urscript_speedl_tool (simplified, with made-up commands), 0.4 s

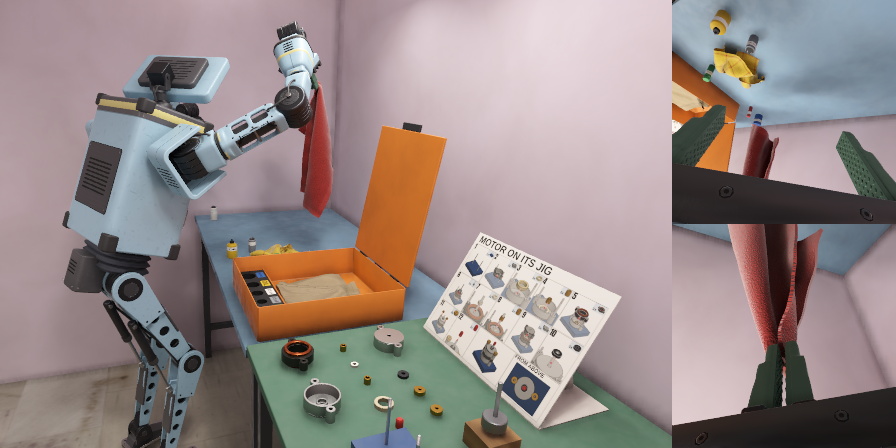R -80 -2 1771, 37 75 55, -83 0 56, 5. L -469 285 1913, 60 79 -16, 27 0 96, 108. Base. Camera 642, 1 28 96, 100 -5 0

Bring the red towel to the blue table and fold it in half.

right: speedl(in_tool([0.000, 0.000, 0.000, 0.00, 0.00, 0.00]), a=5)
right: rq_move(255)
left: speedl(in_tool([-0.040, 0.004, 0.058, -0.02, -0.16, -0.01]), a=5)
left: rq_move(14)
set_base([0.000, 0.000, 0.000])
